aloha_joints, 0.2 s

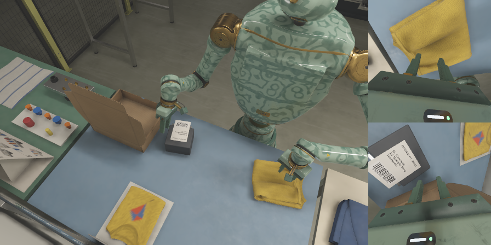R joints 0 16 20 131 152 137 35, 371 -370 147, 40 0 -92, 92 -1 40, 34. L joints 42 43 -66 123 92 -119 86, 329 175 86, 0 1 -100, -41 -91 -1, 43. Torso joints 407. Base. Camera 854 -15 1060, -49 -26 -83, -43 90 -3
[0.739, 0.754, -1.158, 2.146, 1.607, -2.078, 1.495, 0.39, 0.006, 0.281, 0.349, 2.291, 2.654, 2.390, 0.611, 0.31, 0.407, 0.000, 0.000, 0.000]

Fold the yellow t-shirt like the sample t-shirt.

[0.778, 0.682, -1.182, 2.093, 1.622, -2.097, 1.683, 0.39, 0.006, 0.280, 0.350, 2.290, 2.655, 2.390, 0.610, 0.31, 0.407, 0.000, 0.000, 0.000]
